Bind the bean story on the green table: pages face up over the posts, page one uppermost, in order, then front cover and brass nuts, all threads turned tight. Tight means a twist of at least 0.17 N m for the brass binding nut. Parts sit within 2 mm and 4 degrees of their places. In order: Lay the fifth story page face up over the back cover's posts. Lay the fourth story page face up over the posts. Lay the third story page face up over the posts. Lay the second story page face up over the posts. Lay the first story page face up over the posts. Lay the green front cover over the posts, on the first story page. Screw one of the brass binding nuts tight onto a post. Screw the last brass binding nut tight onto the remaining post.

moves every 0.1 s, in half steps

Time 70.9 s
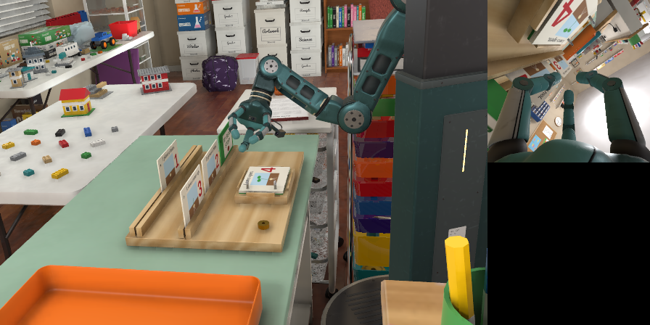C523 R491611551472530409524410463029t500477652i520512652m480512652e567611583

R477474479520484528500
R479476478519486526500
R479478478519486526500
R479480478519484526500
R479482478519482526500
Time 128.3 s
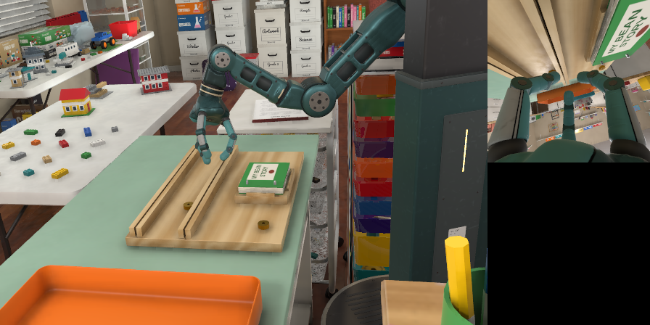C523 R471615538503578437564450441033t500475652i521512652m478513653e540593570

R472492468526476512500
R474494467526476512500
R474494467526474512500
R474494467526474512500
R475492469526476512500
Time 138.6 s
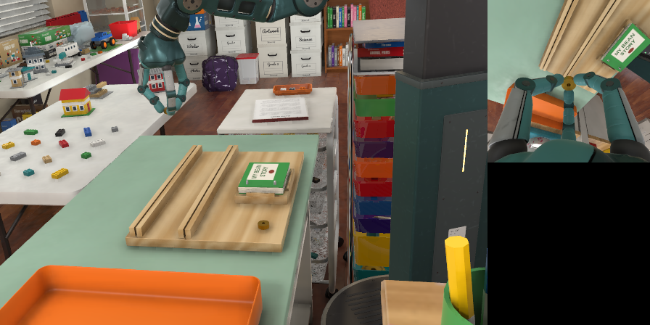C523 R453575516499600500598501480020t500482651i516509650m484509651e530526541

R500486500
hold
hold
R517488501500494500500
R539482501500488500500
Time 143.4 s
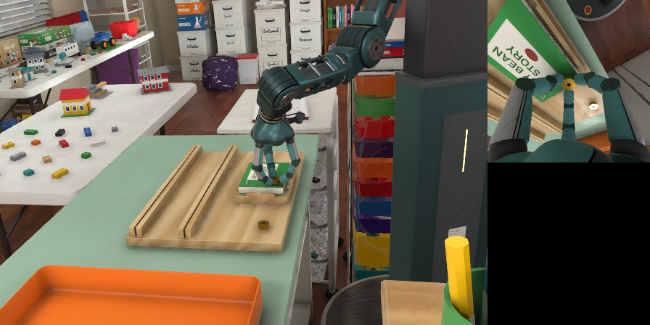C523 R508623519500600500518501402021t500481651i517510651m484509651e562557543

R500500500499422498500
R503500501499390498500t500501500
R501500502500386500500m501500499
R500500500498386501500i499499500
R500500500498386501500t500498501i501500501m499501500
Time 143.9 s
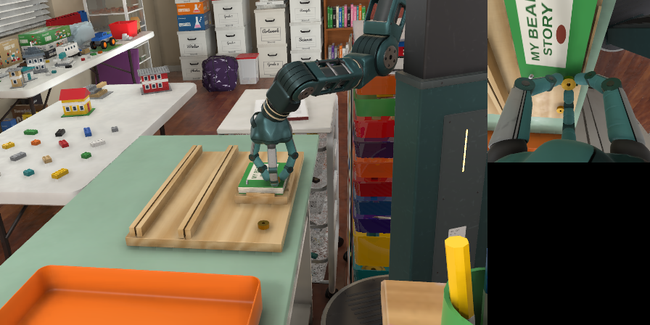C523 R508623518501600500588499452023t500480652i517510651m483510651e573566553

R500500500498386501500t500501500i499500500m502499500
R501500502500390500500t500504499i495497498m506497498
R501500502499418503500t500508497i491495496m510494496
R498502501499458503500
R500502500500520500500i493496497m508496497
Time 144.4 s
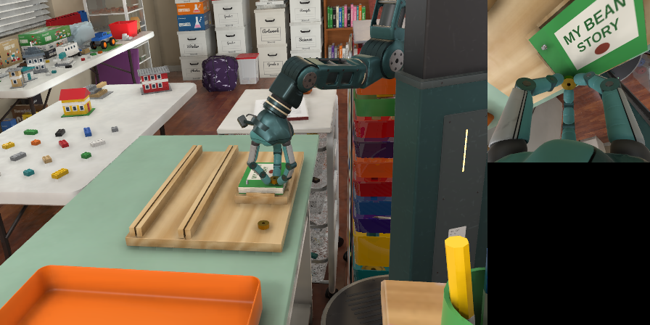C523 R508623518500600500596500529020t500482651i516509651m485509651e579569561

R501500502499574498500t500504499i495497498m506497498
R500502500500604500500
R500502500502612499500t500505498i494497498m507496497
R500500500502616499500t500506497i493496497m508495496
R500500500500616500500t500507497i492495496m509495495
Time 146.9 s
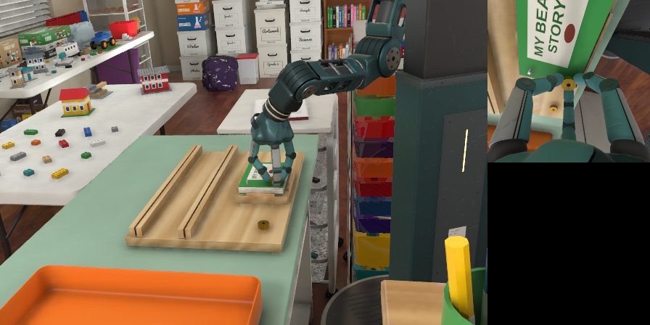C523 R508624518500600499585499448019t500481652i516509652m485509652e573566552

R500498500502616499500
R497498499502614499500i491495496m510495495
R498498501502588499500t500503499i496498498m504498498
R500498500500552500500t500499500i500500499m499500500
R500500500500490500500i501500500
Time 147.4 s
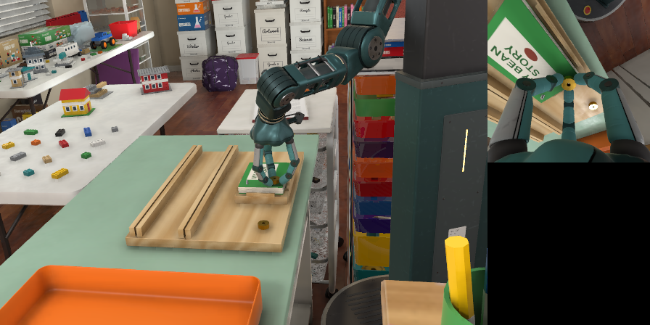C523 R508624518500600500518500402021t500481652i516509652m484509652e562557543

R500500500500430500500t500498500i501501500m499501500
R503498501500396500500
R503498501500386500500m499501500
R501500502500386500500
R499502503498386501500m501499500
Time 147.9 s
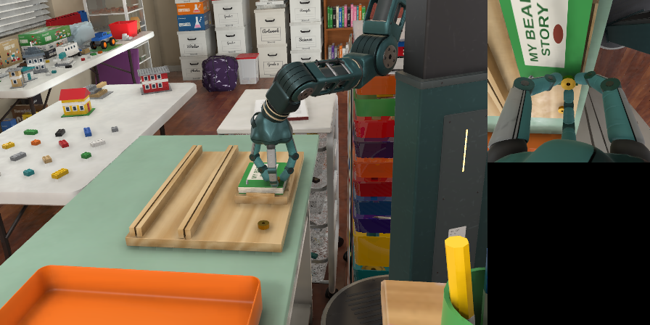C523 R508624518501600500585499448024t500479652i518510652m483510652e573565552

R501502502498386501500t500499500i496498500m504497500
R500500500498386501500
R498498501499412503500m501500500
R498500501499448503500t500502499i497498498m504498497
R498502501500506500500t500506498i493496496m508495495
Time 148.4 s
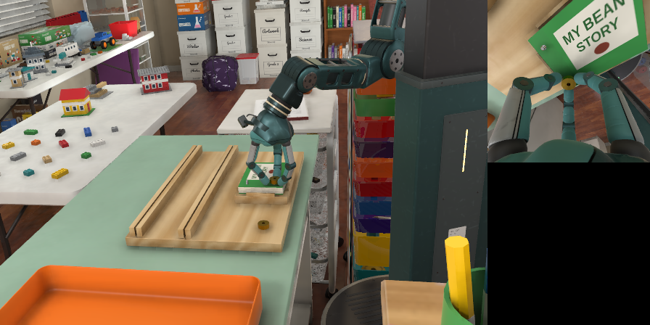C523 R508624518500600500596500529023t500478652i517510653m484509653e579569561

R500502500499566498500t500509497i489494494m512493494
R500500500500602500500
R499500498500612500500t500506498
R500500500502614499500m511494494
R498500501502616499500
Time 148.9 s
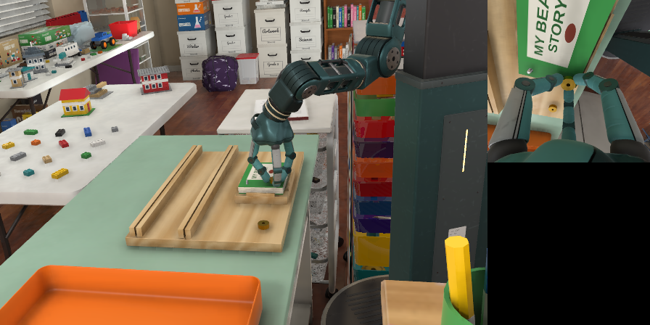C523 R508624518501600499586499449019t500481651i515509652m485509652e574566553

R498500501502614499500
R498498501500614500500
R498498501500592500500t500503499i496498498m505497498
R498498501502556499500t500499500i500500501m500500501
R500498500502498499500i501500500m499501500
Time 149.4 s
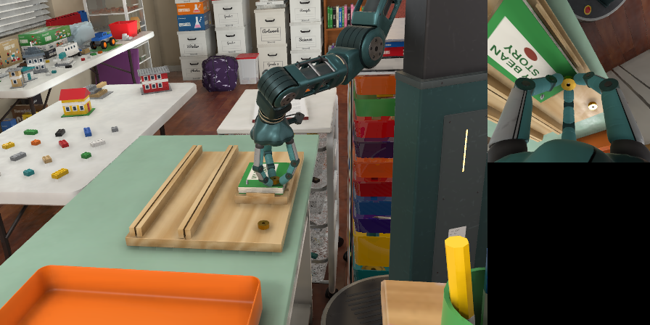C523 R508624518500600500518500402021t500481651i516509652m484509653e562557543

R500500500500436500500t500498500i501501500m499501500
R503502501498398501500i500500499
R503500501500386500500
R501500502500386500500
R500500500500386500500t500498501m501499500
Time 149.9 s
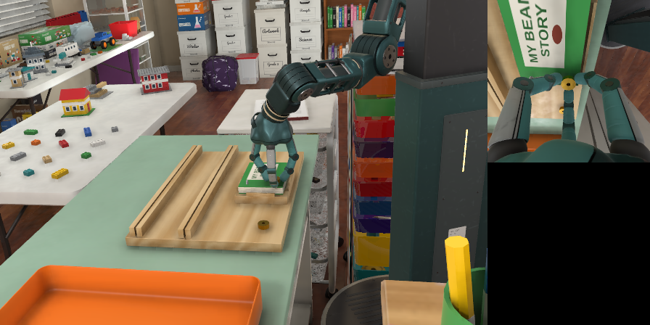C523 R508624518501600500584499446024t500479652i517510652m483510653e573565552

R501500502498386501500t500503501i496498500m505497500
R501500502498386501500m501500500
R498500501498408501500t500505500i501500500
R498500501498442501500t500502499i497498499m505497498
R498500501500472500500t500504497i493496496m510494495
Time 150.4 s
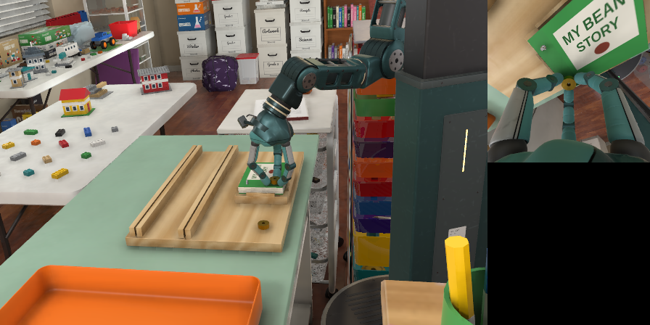C523 R508624518500600500596500529022t500481653i517510653m484510653e579569561

Rt500504497i490495495m512494494
Rm511494495
Rt500505498i491495495
Ri490495495m512494494
R500498500500528500500
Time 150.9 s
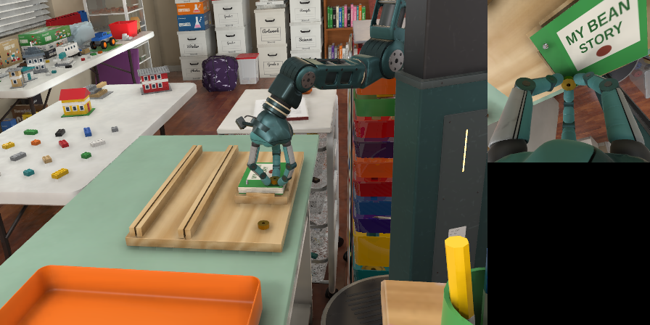C523 R508624519501600500595499532020t500481652i516509652m485509653e579569561

R500500500500570500500i491495496m512494494
R500500500500600500500t500506498i489495495m513493494
R500498500501610502500i489495495
R500498500501614502500i489495495
R497500499500614500500t500507497i489495495m513493494
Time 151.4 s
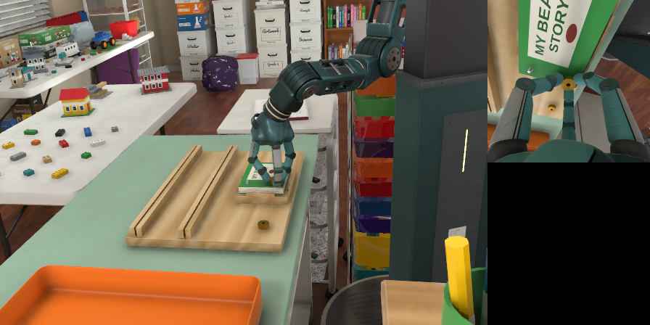C523 R508624518500600500587500451019t500481652i516509652m485509653e574566553

R497500499500614500500
R500498500502614499500
R500498500502596499500t500503499i494497498m507497497
R498498501502562499500t500500501i499500500m501500500
R500498500500504500500t500499500i501500500m499500500
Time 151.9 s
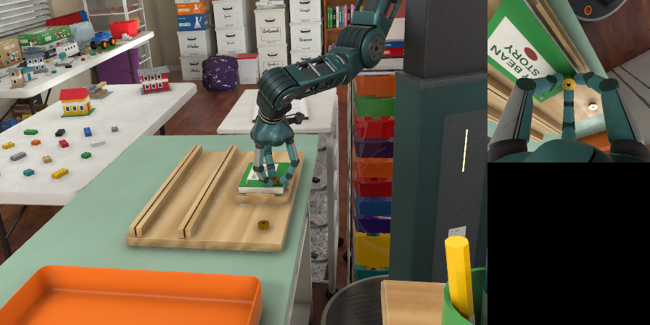C523 R508624518500600500518500402020t500481652i516509653m485509653e562557543

R501500502499440498500t500498500i501501500m499501500
R503500501499400498500t500498499i501501499m498501499
R503500501500388500500
R500500500499386503500
R500500500498386501500t500501500
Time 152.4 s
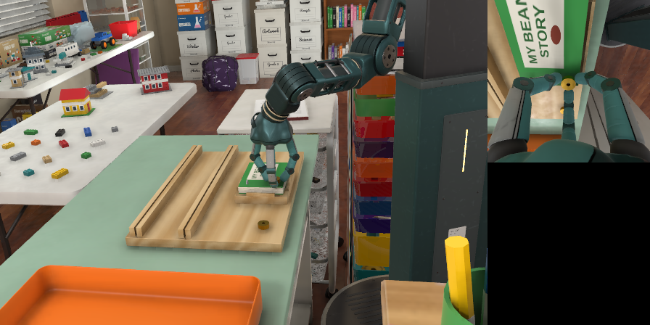C523 R508624518501600500583499444025t500478652i518510652m482510653e572565551

R501500502500384500500t500503501i497498501m505497500
R501500502500386500500
R498500501499406503500t500499500i496498500
R498500501499440503500t500502499i497498498m503498498
R498500501500494500500t500505498i493496496m507496496
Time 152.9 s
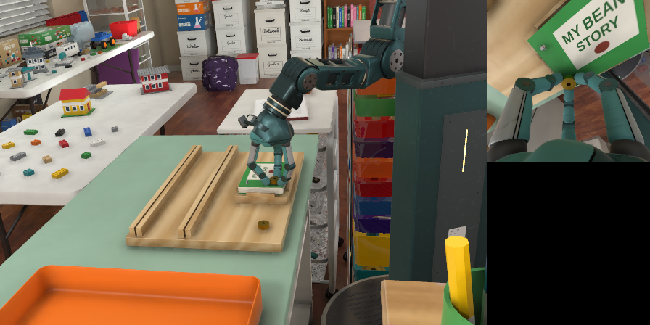C523 R508624518500600500596500528022t500479652i517510653m485509653e579569561

R499500503499554498500t500509496i489494493m511494493
R498500501500596500500i489494494
R498500501501610502500m511494494
R500498500501614502500t500507497
R500498500500616500500
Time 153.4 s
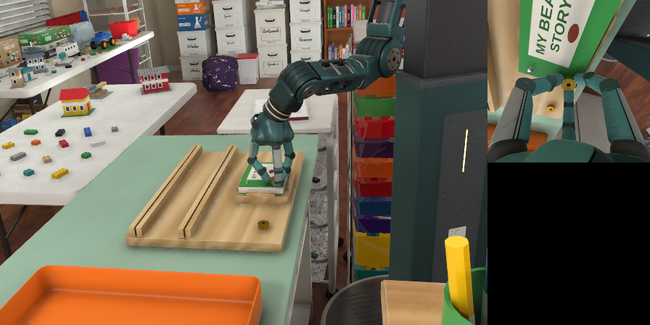C523 R508624518500600500593500463019t500481651i516509652m485509652e574566553

R500498500500616500500i490495495
R498498501502614499500
R498498501502596499500t500504499i494497498m506497497
R500498500500564500500t500501500i499500500m501500500
R500498500500512500500t500499500i501500500m499500500
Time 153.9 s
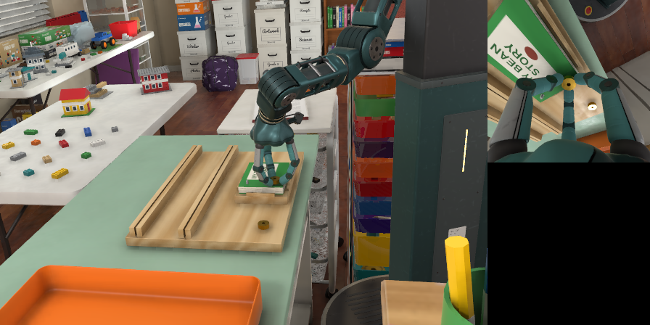C523 R508624518500600500519500402020t500481652i517510652m485509652e562557543

R501498502499448498500t500498500i501501500m499501500
R503500501499404498500m499501499
R503500501500386500500i500500499
R500500500501384502500
R500500500498386501500t500501499
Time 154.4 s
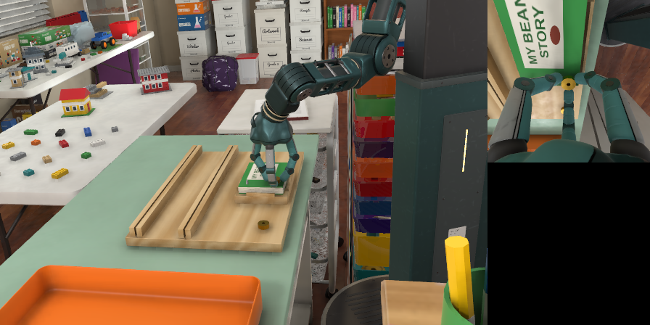C523 R508624518501600500582499443024t500479652i518510652m483510652e572565551

R501500502498386501500t500504500i497498500m503498500
R501500502498386501500
R498500501499402503500t500498501
R498500501499436503500t500502499i498499499m502499499
R500500500500488500500t500505497i494496496m506496496
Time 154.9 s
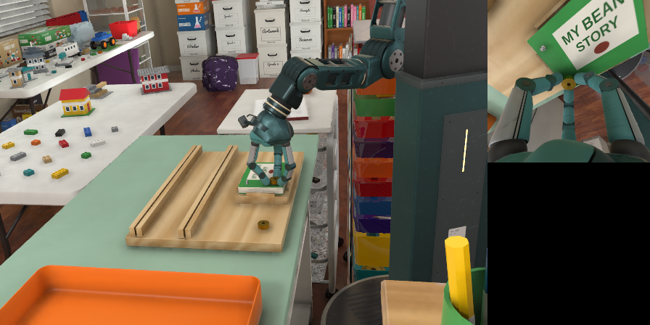C523 R508624518500600500596500527022t500479653i517510653m484509653e579569561

R500500500500550500500t500509496i490494494m510494494
R500500500500592500500t500507497
R500500500500610500500
R500498500500614500500
R500498500500616500500i491495496
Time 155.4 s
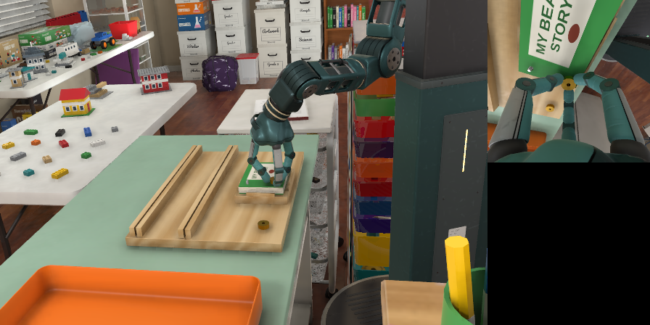C523 R508624518501600499593499464019t500481652i516509651m485509651e574566553

R497498499502614499500
R497498499502614499500
R498498501500602500500t500504498i494497497m505497497
R500498500500568500500t500501500i499499500m501499500
R500498500502518499500t500499500i501500500m499500500
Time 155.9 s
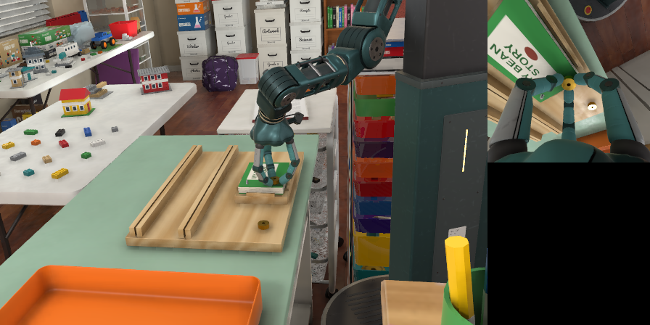C523 R508624518500600500519500402020t500481652i516509652m484509652e562557543

R502498499500452500500t500498500i501501500m499501500
R502500499500406500500
R503500501500388500500
R501500502500386500500
R501500502500384500500
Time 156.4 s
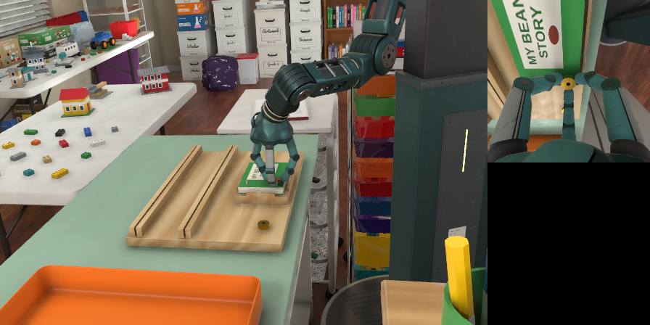C523 R508624518501600500581499441024t500479652i518510652m483510652e572565551

R499500503498386501500t500499501i497498501m502499501
R499500503498386501500m503498501
R499500503499400503500
R498500501499432503500t500502499i497498498m503499498
R498500501500480500500t500506498i493496496m506496496
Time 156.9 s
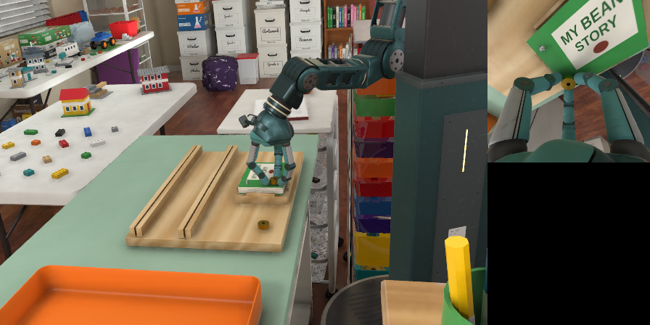C523 R508624518500600500596500527023t500478653i517510653m484509653e579569561

R498500501500544500500t500509496i489494493m510494493
R500500500500590500500m510494494
R499500498500610500500
R499498498500614500500i491495495
R499498498500614500500
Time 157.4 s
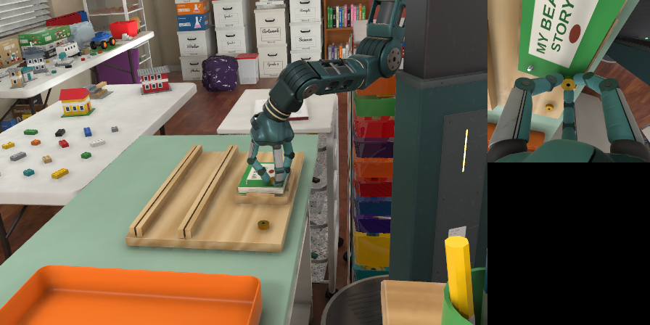C523 R508624518500600499590499456019t500481651i515509652m485509652e574566554

R500498500502614499500
R498498501502614499500
R498498501502604499500t500504498i494497497m506497497
R500498500500572500500t500501500i498499500m502499500
R500498500500524500500t500499500i501500500m499500500
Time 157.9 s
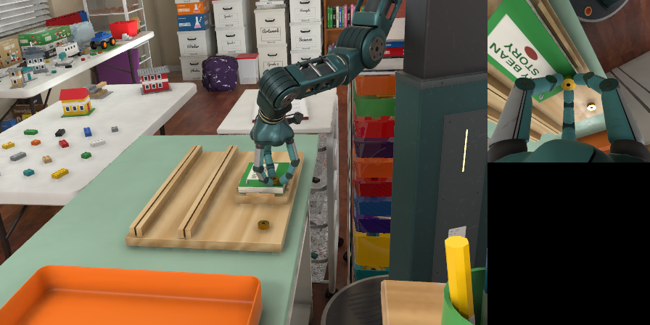C523 R508624518500600500520500402020t500481651i516509652m484509652e562557543

R500498500500460500500t500499500m499501500
R500500500500410500500i500500499
R503500501500388500500
R501500502500386500500
R501500502500386500500
